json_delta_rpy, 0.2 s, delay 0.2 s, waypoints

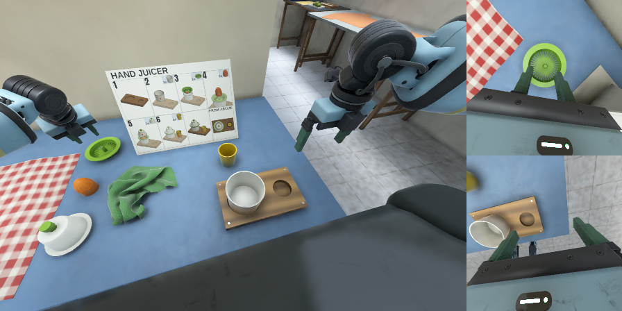R 401 -312 196, 0 0 -100, -1 -100 0, 110. L 700 378 108, 36 22 -91, 52 -85 0, 43. Base. Head -15 52. Camera 189 -20 496, 60 -16 -79, -26 -97 0

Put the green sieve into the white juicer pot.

{"right": {"position": {"x": 0.2, "y": -0.2, "z": 0.0}, "rotation": {"roll": 0.3, "pitch": -0.1, "yaw": 0.3}}, "left": {"position": {"x": 10.0, "y": 1.8, "z": -59.5}, "rotation": {"roll": -0.2, "pitch": 0.5, "yaw": -0.1}}, "base": {"forward": 0.4, "left": 0.0, "turn_left": 0.0}, "head": {"pan": 0.1, "tilt": 0.0}}
